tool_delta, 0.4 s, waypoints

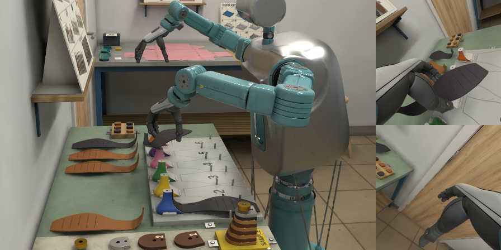R -138 392 1978, 0 100 0, -99 0 -12, 96, tips 15 -12 123, 24 105 124, 6 106 125. L -55 489 1352, 6 99 13, 86 1 -50, 62, tips 15 -6 124, 23 -84 125, 6 -81 125. Base. Camera 602, 1 32 95, 100 -2 0

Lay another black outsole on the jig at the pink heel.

R500500500i500500500m500500500 L538554524490502565485t499494500i501503500m500502500 B500500500
